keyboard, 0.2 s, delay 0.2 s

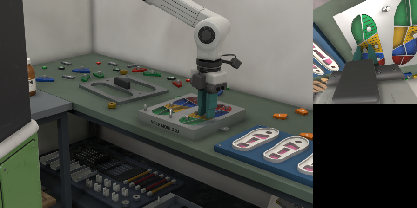R 146 484 1318, 0 100 0, -61 0 79, 20. Base. Camera 531, 0 33 94, 100 -1 0

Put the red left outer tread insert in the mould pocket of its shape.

> r9 x3
